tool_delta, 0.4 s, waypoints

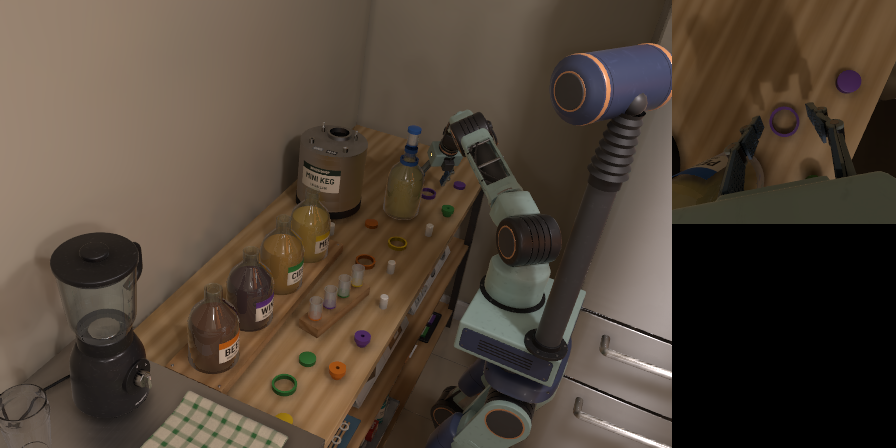R 429 1164 2005, -10 91 41, 98 1 22, 76. Base. Camera 1219, 5 56 82, 100 -9 0

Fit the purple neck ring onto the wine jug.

R488496523504498492501 B501499500
